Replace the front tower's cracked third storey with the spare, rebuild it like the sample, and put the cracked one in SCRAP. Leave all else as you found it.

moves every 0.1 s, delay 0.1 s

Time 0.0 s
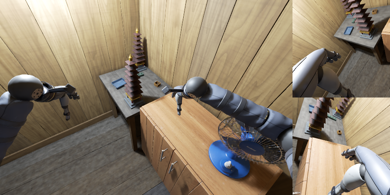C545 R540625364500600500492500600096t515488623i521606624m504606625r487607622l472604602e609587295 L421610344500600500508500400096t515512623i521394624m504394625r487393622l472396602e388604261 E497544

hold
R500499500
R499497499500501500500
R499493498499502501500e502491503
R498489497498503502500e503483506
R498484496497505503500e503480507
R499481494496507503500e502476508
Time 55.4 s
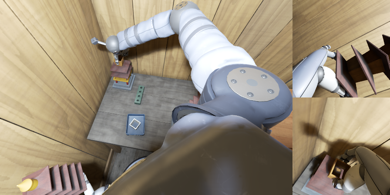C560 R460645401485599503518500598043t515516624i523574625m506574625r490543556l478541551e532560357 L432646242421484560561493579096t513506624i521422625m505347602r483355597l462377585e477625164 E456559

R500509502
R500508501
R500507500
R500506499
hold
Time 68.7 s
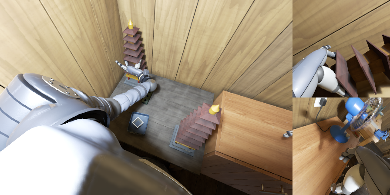C560 R643624282500600500599500488068t515505624i524588625m506588625r490540566l479539560e633549210 L480648409497484599600492502096t513506624i521422625m505347602r483355597l462377585e464624307 E538559

L500502499
L500502499500501500500
L500501499
L500501500
L500501500
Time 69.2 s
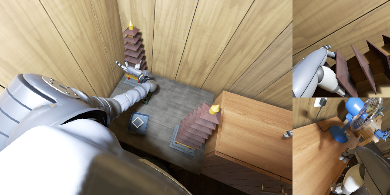C560 R643624282500600500599500488068t515505624i524588625m506588625r490540566l479539560e633549210 L480649409498484599600492501096t513506624i521422625m505347602r483355597l462377585e465624307 E538559

hold
L500501499
hold
L500500500
hold
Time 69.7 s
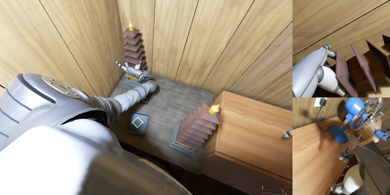C560 R643624282500600500599500488068t515505624i524588625m506588625r490540566l479539560e633549210 L480650409498484599600492501096t513506624i521422625m505347602r483355597l462377585e465624307 E538559

hold
hold
L500500499
L500502499
L500503500
L500503500
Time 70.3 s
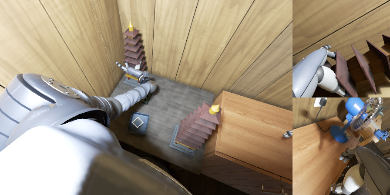C560 R643624282500600500599500488068t515505624i524588625m506588625r490540566l479539560e633549210 L480651409498484599600492501096t513506624i521422625m505347602r483355597l462377585e466624307 E538559

L500504499
L499505498
L497504493
L494502487500499500500
L492500482
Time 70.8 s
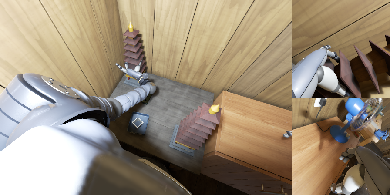C560 R643624282500600500599500488068t515505624i524588625m506588625r490540566l479539560e633549210 L479653406497484599600492501096t515506624i521422625m505347602r483355597l462377585e466624306 E538559

L491499479
L489500476
L490500473
L495500470e482506480
L502500468e487505481
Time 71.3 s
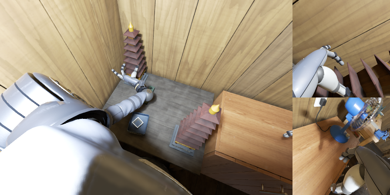C560 R643624282500600500599500488068t515505624i524588625m506588625r490540566l479539560e633549210 L475653394497484599600492502096t515506624i521422625m505347602r483355597l462377585e457628296 E538559

L508500463e493506478
L512500460e496506475
L512500462e498505477
L510500468e499504481
L507500477e500502487
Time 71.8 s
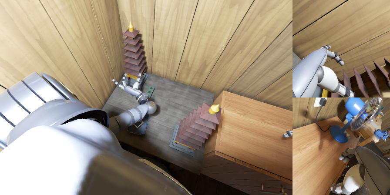C560 R643624282500600500599500488068t515505624i524588625m506588625r490540566l479539560e633549210 L480653374497484599600492502096t515506624i521422625m505347602r483355597l462377585e452631283 E538559

L504500486
L502500494
hold
hold
L500500500
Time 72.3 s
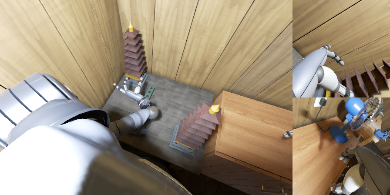C560 R643624282500600500599500488068t515505624i524588625m506588625r490540566l479539560e633549210 L481653368497484599600492502096t515506624i521422625m505347602r483355597l462377585e452632279 E538559

hold
hold
hold
hold
hold
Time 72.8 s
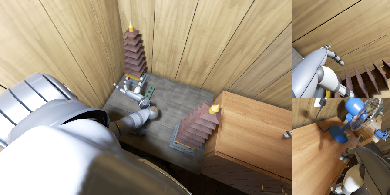C560 R643624282500600500599500488068t515505624i524588625m506588625r490540566l479539560e633549210 L481653368497483599600492502096t515506624i521422625m505347602r483355597l462377585e452632279 E538559

done
